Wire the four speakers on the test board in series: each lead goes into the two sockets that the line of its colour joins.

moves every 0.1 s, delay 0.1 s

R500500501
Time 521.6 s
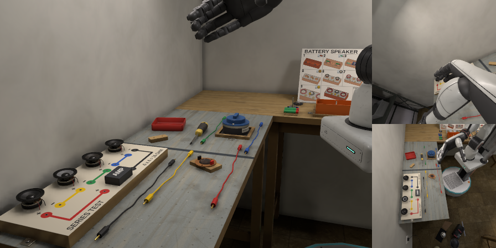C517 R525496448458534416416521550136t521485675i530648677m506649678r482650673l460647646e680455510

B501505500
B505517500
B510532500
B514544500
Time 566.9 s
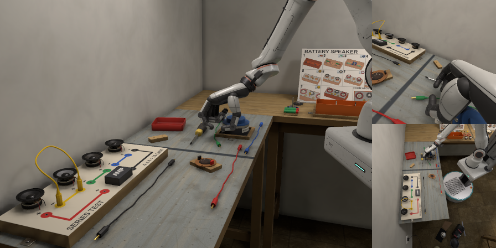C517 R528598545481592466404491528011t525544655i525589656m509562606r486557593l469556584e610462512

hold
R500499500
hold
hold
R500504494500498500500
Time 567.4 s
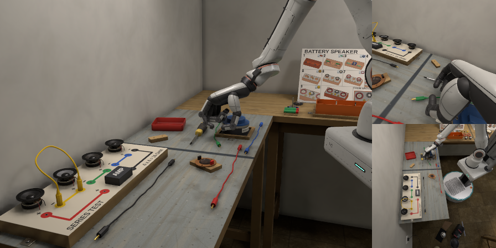C517 R528598546480591463406493532011t525544655i525589656m509562606r486557593l469556584e610462512

R499509488500495500500
R497513484501492500500
R497515483501492500500
R498515487500494500500
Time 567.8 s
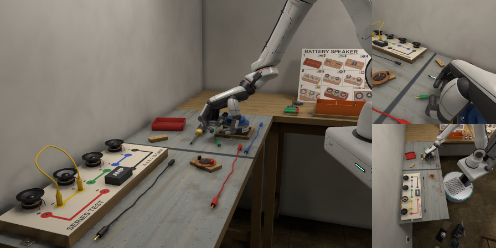C517 R527602541483591462404493526011t525544655i525589656m509562606r486557593l469556584e608464513

R500513492500497500500
R500511497500499500500
R501510498
R501506499
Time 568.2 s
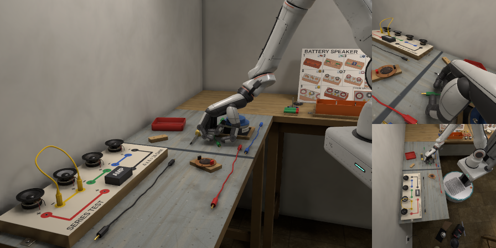C517 R527608537486591462402493520011t525544655i525589656m509562606r486557593l469556584e604467516

hold
R500501499
Rt499499501
Rt499502501i500497500
Rt499504500i500495500
hold
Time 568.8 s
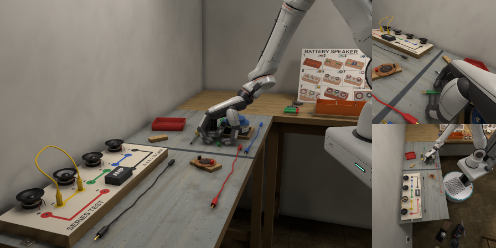C517 R527609537486591462402493520010t525544654i525589656m509562606r486557593l469556584e603468517

Rt499504500i500495500
Ri500495500
Ri500495500
Rt499503501i500495500
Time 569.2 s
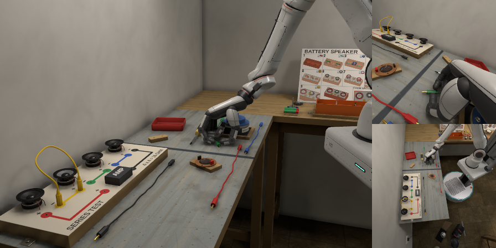C517 R527609537486591462402493520003t525548654i525583657m509562605r486557593l469556584e603468517

Ri501495500
Rt500504501i501495500
Rt499500500i500498499l501500500
Rt500502498i501497497m500500496r500500497l501500497
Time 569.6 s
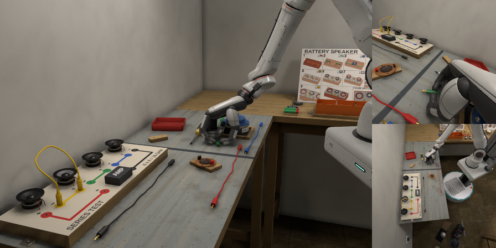C517 R527609537486591462402493520000t525550655i526579658m509562605r486557593l469556584e604468517

Ri500497497m500499495r500500496l501501496
Rt500504498i501496498r500500496
R500497499m500500495r500500496l501501496
R500492500m500500495r500500496
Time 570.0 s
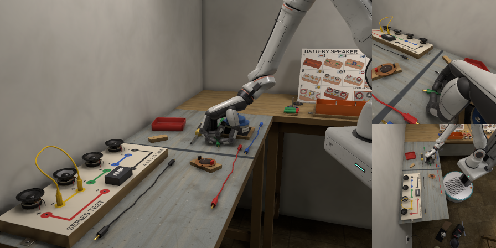C517 R527609537486591462402493520000t525549654i526578656m509561601r486557590l470557581e603468517

R501490500t500504500i500498500r500501496l500501497
R501490500t500503500i500499500m500501497r500501497l500501497
R501490499r499502498l500500499
R500491499t500502499i500498499m500501500r499501500
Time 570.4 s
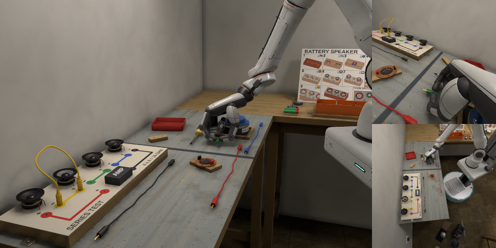C517 R527606538486591462402493520000t525551655i526578657m509561596r486558585l470558577e605466515

R500494499l500499501
hold
hold
hold
